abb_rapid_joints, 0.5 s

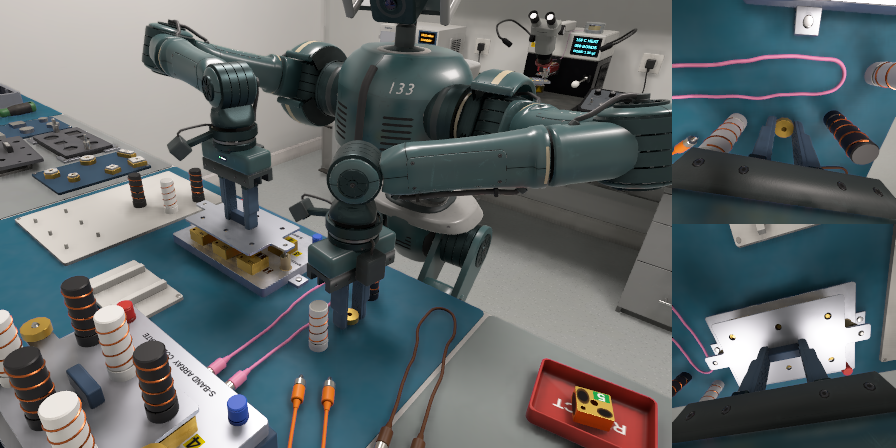R joints 108 22 -96 100 -74 88 -103, 416 -36 71, 0 0 -100, 1 -100 0, 39. L joints 112 48 -113 110 -78 80 138, 430 207 14, 0 0 -100, -99 17 0, 23. Torso joints 271. Base. Camera 823 506 430, -67 -56 -49, -65 76 3
T_ROB_R: MoveAbsJ [107.7,21.6,-95.8,100.3,-73.9,87.8,-102.7], vmax, fine, tool0;
T_ROB_R: g_MoveTo 39.3;
T_ROB_L: MoveAbsJ [112.1,48.1,-112.7,110.2,-78.1,79.7,138.4], vmax, fine, tool0;
T_ROB_L: g_MoveTo 22.9;
Set_torso [271.4];
Set_base [0.0,0.0,0.0];

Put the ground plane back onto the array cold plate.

T_ROB_R: MoveAbsJ [107.0,21.7,-96.3,100.8,-74.7,87.2,-102.4], vmax, fine, tool0;
T_ROB_R: g_MoveTo 29.4;
T_ROB_L: g_MoveTo 0.0;
